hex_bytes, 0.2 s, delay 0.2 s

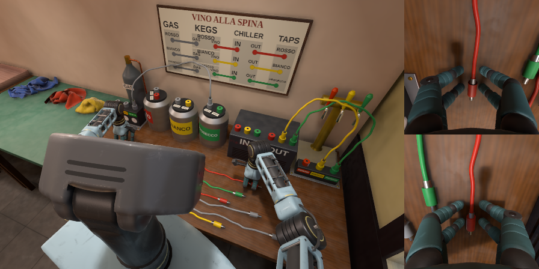R 206 790 498, 0 100 0, 33 0 94, 25, tips 18 -21 131, 19 20 131, -19 21 131, -19 -21 131. L -404 791 753, 0 100 0, -33 0 -94, 26, tips 19 21 131, 19 -21 131, -19 -21 131, -19 21 131. Base. Camera 806, 0 70 71, 100 1 0

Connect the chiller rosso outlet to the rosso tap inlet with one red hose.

7FF8098068107F6872E0780086E7F88007AA7FE8007A08018008448028008047FB7FB802862DDF8007BF7FF8008737FF80086A8018007987FF800800800
